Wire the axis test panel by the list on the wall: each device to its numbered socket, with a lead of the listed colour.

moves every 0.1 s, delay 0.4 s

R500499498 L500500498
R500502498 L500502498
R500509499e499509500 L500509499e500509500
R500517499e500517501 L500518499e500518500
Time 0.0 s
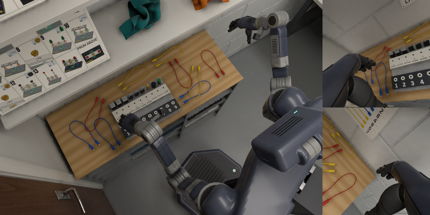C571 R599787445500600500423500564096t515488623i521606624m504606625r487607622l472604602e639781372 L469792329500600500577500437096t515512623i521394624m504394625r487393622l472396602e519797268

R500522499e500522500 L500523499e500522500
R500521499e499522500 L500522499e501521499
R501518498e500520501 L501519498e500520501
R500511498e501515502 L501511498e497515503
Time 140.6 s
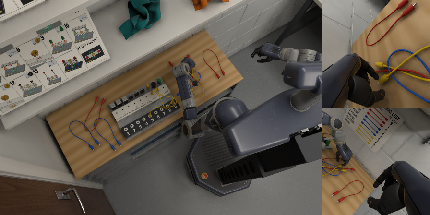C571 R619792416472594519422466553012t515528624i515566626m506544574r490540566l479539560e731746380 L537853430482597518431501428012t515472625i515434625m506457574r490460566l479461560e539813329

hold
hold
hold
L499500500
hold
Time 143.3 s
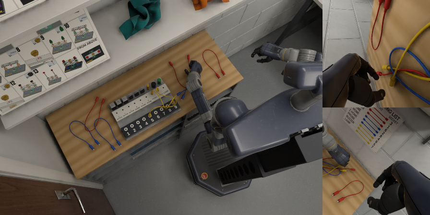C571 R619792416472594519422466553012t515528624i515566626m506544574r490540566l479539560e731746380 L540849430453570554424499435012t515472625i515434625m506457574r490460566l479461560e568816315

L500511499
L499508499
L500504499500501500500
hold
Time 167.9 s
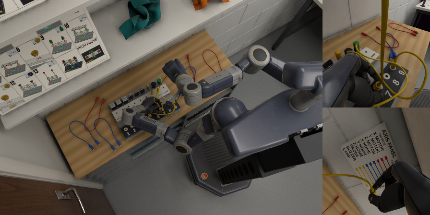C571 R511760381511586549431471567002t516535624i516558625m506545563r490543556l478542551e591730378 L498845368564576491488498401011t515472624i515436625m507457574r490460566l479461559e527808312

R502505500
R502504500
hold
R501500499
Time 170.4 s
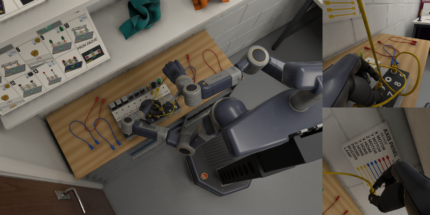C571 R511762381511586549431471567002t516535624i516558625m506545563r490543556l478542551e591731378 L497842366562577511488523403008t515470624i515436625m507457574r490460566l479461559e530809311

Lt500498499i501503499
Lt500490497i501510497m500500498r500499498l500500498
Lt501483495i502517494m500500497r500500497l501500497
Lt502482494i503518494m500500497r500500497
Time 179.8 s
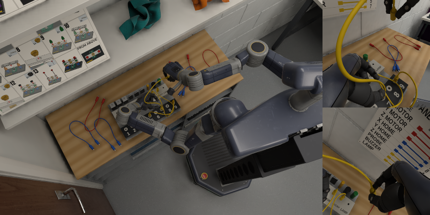C571 R507798392485598511440482578002t516535624i517558626m506545563r490543556l478542551e603753399 L493828369568574500499500400012t515472624i516435625m506457574r490460566l479460559e523806311

R499535511486501512500e520529503 L485487512500492498500
R499536511487501513500e519529499 L486487512500492499500
R500539509488501512500e517529495 L486487512501493499500
R501541507488501511500e513527491 L487489512501495499500
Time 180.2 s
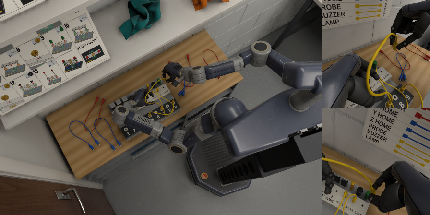C571 R505811396468594490443489582002t516535624i517558626m506545563r490543556l478542551e613765405 L487820373569572509512501401012t515472624i516435625m506457574r490460566l479460559e520804311

R502537503492501508500e507522489 L488490511500497500500
R502529501496501505500e502514490 L489491510500498500500
R502517499e499507493 L494494505
Re499502497 L499497501
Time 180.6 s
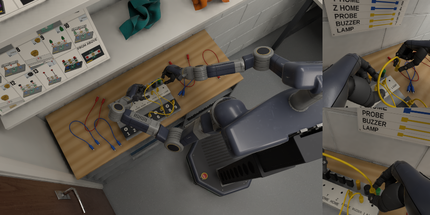C571 R504827401452583473446496584002t516535624i517558626m506545563r490543556l478542551e621777405 L480815379569570517524501403012t515472624i516435625m506457574r490460566l479460559e516801313

hold
hold
hold
hold
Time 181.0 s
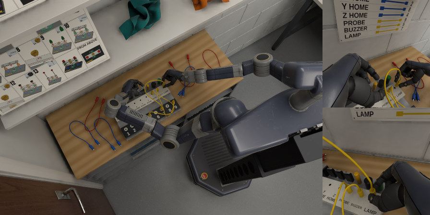C571 R504840401445576466447499585002t516535624i517558626m506545563r490543556l478542551e623784401 L475812383569569519527500404012t515472624i516435625m506457574r490460566l479460559e511797315

R500499500
hold
hold
hold
R502502499500500502500
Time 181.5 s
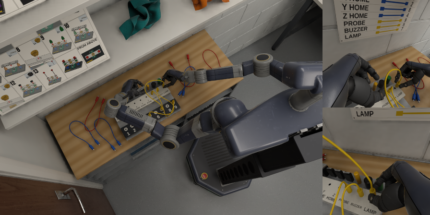C571 R504840401445576466447499585002t516535624i517558626m506545563r490543556l478542551e623784401 L475811383569569520527500404012t515472624i516435625m506457574r490460566l479460559e511798315

R502505499500500503500
R502507499
R502505499
R503506499
R503507499
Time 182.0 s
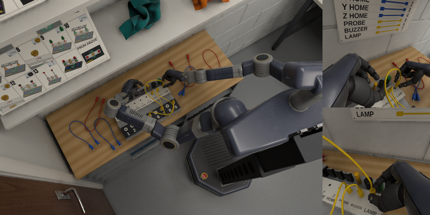C571 R503840401444576466447498585002t516535624i517558626m506545563r490543556l478542551e623785401 L475811383569569520527500404012t515472624i516435625m506457574r490460566l479460559e511798315

R503505499
hold
R502503499
hold
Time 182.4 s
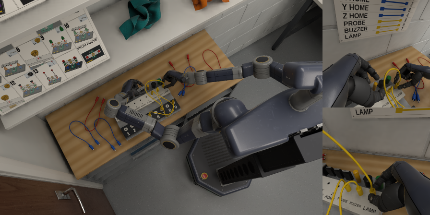C571 R504843401443575466447497585002t516535624i517558626m506545563r490543556l478542551e624786399 L475811383569569520527500404012t515472624i516435625m506457574r490460566l479460559e511798315

hold
R502506498
R503509498t501523491i503477490
R503511498t501524490i504476489
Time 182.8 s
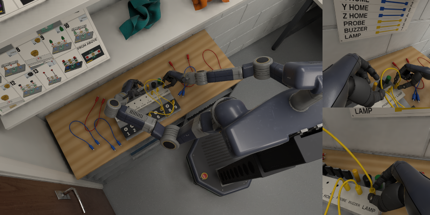C571 R504844402442575467447497585002t517535624i517558626m506545563r490543556l478542551e624787399 L475811383569569520527501404012t515472624i516435625m506457574r490460566l479460559e511797315

R503512498t499524490i503475489
R503511499i503475488
hold
R501503498 L500499500
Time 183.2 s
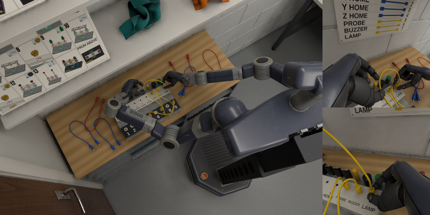C571 R504845402442574466447497585001t519535624i517558626m506545563r490543556l478542551e624787398 L475811383569569520527501404012t515472624i516435625m506457574r490460566l479460559e511797315

R500500497
R500500497
hold
hold
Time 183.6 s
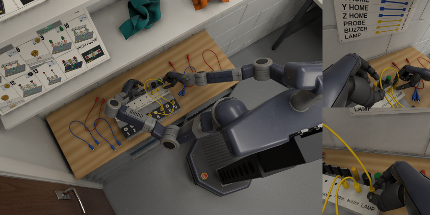C571 R504846402442574466447497585000t519536624i516558625m506545563r490543556l478542551e623788398 L475811383569569520527501404012t515472624i516435625m506457574r490460566l479460559e511797315

Rt499512496i503487495
Rt501500500i500499500
Rt500498500i500501500
Rt500497500i499502500
Rt499497500i499503500
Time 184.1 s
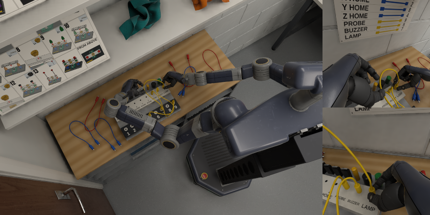C571 R504846402442575467447497585001t518536624i516558625m506545563r490543556l478542551e623788398 L475811383569569519527500404012t515472624i516435625m506457574r490460566l479460559e511797315

Rt498495500i499505500m500500502r500499502l500499501
Ri500506499m500497504r500500504l501497503
Rt498497500i500503499m500500505r500499503l501498505
Rt498499500i500501500m500498505r500498506
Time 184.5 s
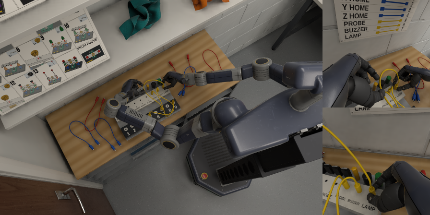C571 R504846401443575467447497585004t519533624i516560626m506545563r490543556l478542551e623788398 L475811383569569520527500404012t515472624i516435625m506457574r490460566l479460559e511797315

Rm500500506r500498505l500500502
R503494501m500500505r500499505l500500503
R507484503m500501504r500500502
R511473505m500500502r500500502l500500503e513492517
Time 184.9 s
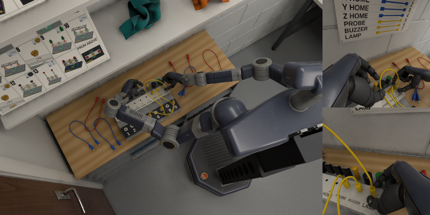C571 R504846401443575466447497585011t517529624i515566625m506543566r490542559l479539554e623788398 L475811383569569520527501404012t515472624i516435625m506457574r490460566l479460559e511797315

R514464507m500500502e516488522
R520460507e521489522
R526459503e527492521
R532459499e530494519
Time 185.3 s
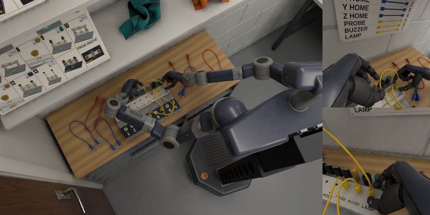C571 R505843402443575467447497585011t516528624i515566626m507543572r490540565l478539557e625787399 L475811383569569520527500404012t515472624i516435625m506457574r490460566l479460559e511797315

R536461496500499500500e532495516
R537464494e531494513
R537466493e530494511
R529474494e522495508
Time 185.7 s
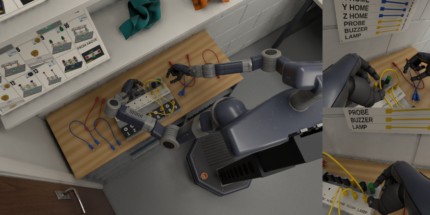C571 R513827405442575467447497585011t516528624i515566626m507543574r490540566l478539559e635784409 L475811383569569520527500404012t515472624i516435625m506457574r490460566l479460559e511797315

R514487496
R504497498
hold
hold
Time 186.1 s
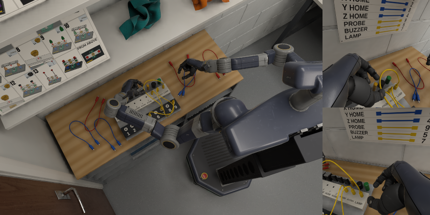C571 R528811403442575467447497585011t516528624i515566626m507543574r490540566l478539559e649782414 L475811383569569520527501404012t515472624i516435625m506457574r490460566l479460559e511797315

hold
L512486495
L522474492
L530469489
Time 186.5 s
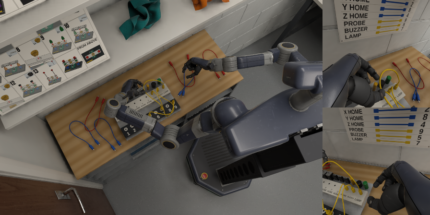C571 R532808402443575466447497585011t516528624i515566626m507543574r490540566l478539559e652781415 L475811383569569520527500404012t515472624i516435625m506457574r490460566l479460559e511797315

L534471486e512508487
L539479485e517510483
L542489484e524514488
L543503484
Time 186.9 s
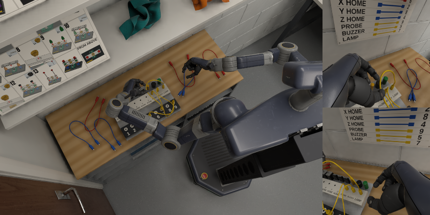C571 R532808402443575466447497584011t516528624i515566626m507543574r490540566l478539559e652781415 L479806381569570520527501404012t515472624i516435625m506457574r490460566l479460559e513799314

R501499500 L541515485
L537524487
L531527489
L518518493500501500500
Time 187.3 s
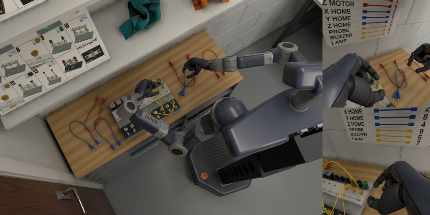C571 R532808402443575466447497584011t516528624i515566626m507543574r490540566l478539559e652781415 L495797375569570520527501404012t515472624i516435625m506457574r490460566l479460559e522804308

L507506497
hold
hold
hold
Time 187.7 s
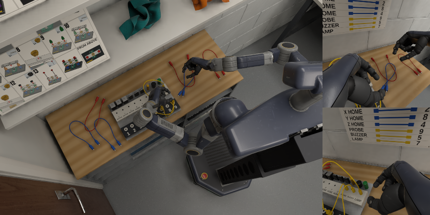C571 R532808402443575466447497584011t516528624i515566626m507543574r490540566l478539559e652781415 L511806370569569520527501404012t515472624i516435625m506457574r490460566l479460559e541813310

L501499499
B499503506
B498509516
B497515527
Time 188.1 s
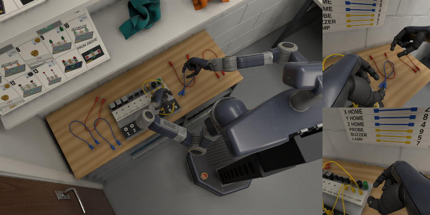C571 R532808402443575466447497585011t516528624i515566626m507543574r490540566l478539559e651781415 L512808369569569519527501404012t515472624i516435625m506457574r490460566l479460559e543814311

B496521538
B495527548
B494532557
B493535564
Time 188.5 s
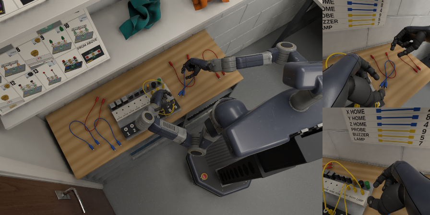C571 R529808400443575465445497583011t516528624i515566626m507543574r490540566l478539559e648781415 L510808366569570521528500404012t515472624i516435625m506457574r490460566l479460559e542814308

B491538570
B490541575
B490543577
B490543578
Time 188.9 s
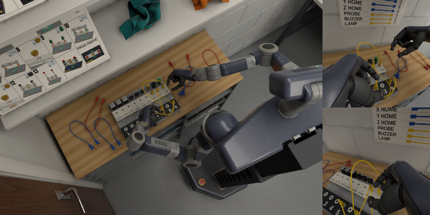C571 R508808381449575458434497575011t516528624i515566626m507543574r490540566l478539559e624781413 L494808345565570530541500409012t515472624i516435625m506457574r490460566l479460559e534814292

B490543578
B491541576
B492539571
B492536565
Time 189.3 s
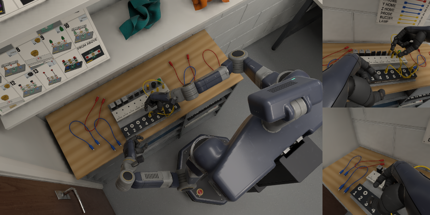C571 R482808346460575447419497558011t516528624i515566626m507543574r490540566l478539559e588781403 L476808307557570544561501420012t515472624i516435625m506457574r490460566l479460559e526814265

B493532558
B494527550
B495522540
B497516530
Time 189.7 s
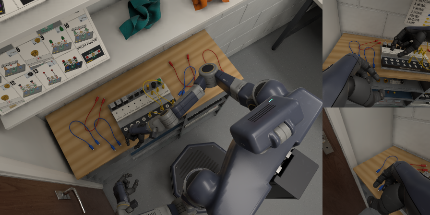C571 R463808304473575440408497538011t516528624i515566626m507543574r490540566l478539559e554781384 L466808265545569556577501436012t515472624i516435625m506457574r490460566l479460559e525814236

B499510519
hold
hold
hold
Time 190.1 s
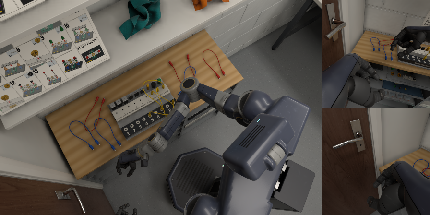C571 R457808274482575436403497524011t516528624i515566626m507543574r490540566l478539559e534781367 L465808236536569562586501449012t515472624i516435625m506457574r490460566l479460559e528814216

hold
hold
hold
hold
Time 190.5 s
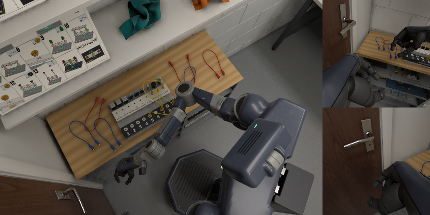C571 R456808268485575436402497520011t516528624i515566626m507543574r490540566l478539559e530781363 L466808231534569563588501452012t515472624i516435625m506457574r490460566l479460559e529814212

hold
hold
R495507512503497499500
R489515523507495499500
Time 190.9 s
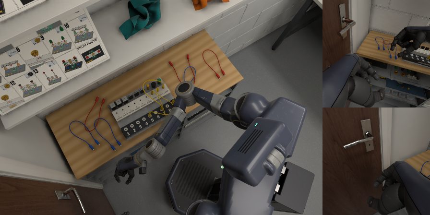C571 R456808268484575436402497520011t516528624i515566626m507543574r490540566l478539559e529781363 L466808230534569563588501452012t515472624i516435625m506457574r490460566l479460559e529814212

R487517526511492499500
R489515523514490498500
R490512520515489498500e486470504
R491511517515489499500e486473500
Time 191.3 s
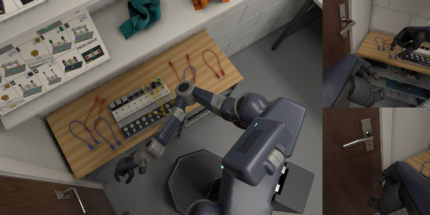C571 R455809270486576437402497519011t516528624i515566626m507543574r490540566l478539559e529780364 L466808231534569563588501452012t515472624i516435625m506457574r490460566l479460559e529814212

R491511516515490500500e488478497
R492511516515490501500e490482496
R493510516515489501500
R493510515515489502500
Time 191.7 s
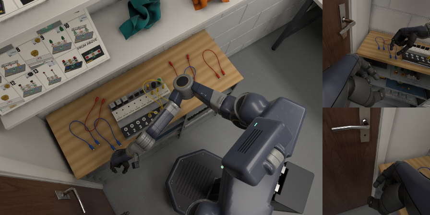C571 R449817280496587451400498504011t516528624i515566626m507543574r490540566l478539559e526770368 L466808231534570563588501452012t515472624i516435625m506457574r490460566l479460559e529814212

R493510514515489503500
R494510514514489503500
R494510514514490503500
R494511514514490504500
